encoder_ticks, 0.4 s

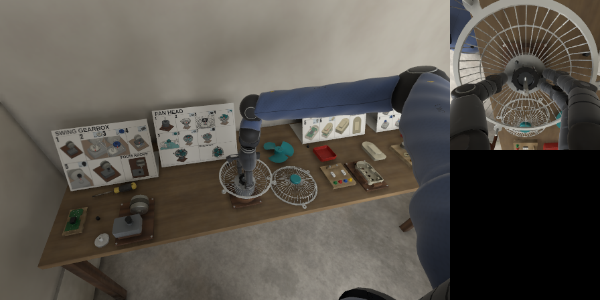R joints 83 44 -104 108 -73 -11 157, 689 -245 128, 1 0 -100, 100 -9 1, 67, tips 0 -45 177, 15 44 178, -15 44 179. Torso joints 890. Base. Camera 137 -26 889, 69 -16 -71, -23 -97 0
2993,2553,864,3272,1213,1920,3839,67,0,-45,177,15,44,178,-15,44,179,890,0,0,2048

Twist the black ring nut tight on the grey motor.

3017,2552,832,3272,1238,1934,3437,66,0,-45,177,15,44,178,-15,44,179,890,0,0,2048
